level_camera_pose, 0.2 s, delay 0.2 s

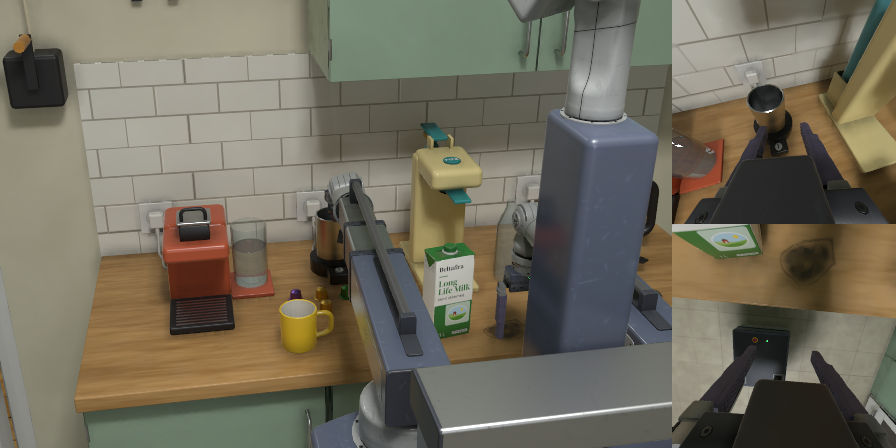R 358 873 1369, 0 100 0, 99 0 17, 80. L 23 783 1705, 3 62 78, 100 -1 -2, 48. Camera 970, 0 42 91, 100 1 0
R590718592500600500599500517080 L506696676503562578600499498048

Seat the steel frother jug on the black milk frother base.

L505695675503561579600499498048
